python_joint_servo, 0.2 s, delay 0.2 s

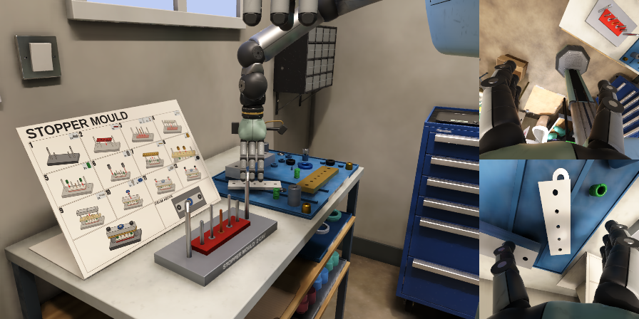R joints 76 56 -108 96 -60 -9 31, 471 -339 72, 0 3 -100, -13 99 3, 126, tips 0 -83 141, 23 77 144, 0 78 144, -23 78 144. L joints 151 50 -125 136 -74 35 -101, 373 240 446, 0 0 -100, 0 -100 0, 126, tips 0 76 145, 23 -74 147, 0 -74 147, -23 -74 147. Torso joints 929. Base. Camera 355 640 418, 15 -94 -31, -99 -15 1
right.servo_j([1.327, 0.977, -1.885, 1.673, -1.048, -0.159, 0.533])
right.gripper.move(0.126)
right.move_thumb(0.000, -0.083, 0.141)
right.move_index(0.023, 0.077, 0.144)
right.move_middle(0.000, 0.078, 0.144)
right.move_ring(-0.023, 0.078, 0.144)
left.servo_j([2.633, 0.867, -2.187, 2.374, -1.291, 0.619, -1.755])
left.gripper.move(0.126)
left.move_thumb(0.000, 0.076, 0.145)
left.move_index(0.023, -0.074, 0.147)
left.move_middle(0.000, -0.074, 0.147)
left.move_ring(-0.023, -0.074, 0.147)
torso.move(0.929)
base.move(0.000, 0.000, 0.000)

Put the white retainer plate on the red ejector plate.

right.servo_j([1.318, 0.972, -1.887, 1.663, -1.038, -0.160, 0.527])
right.gripper.move(0.115)
right.move_thumb(0.000, -0.070, 0.145)
right.move_index(0.023, 0.061, 0.147)
right.move_middle(0.000, 0.061, 0.146)
right.move_ring(-0.023, 0.061, 0.146)
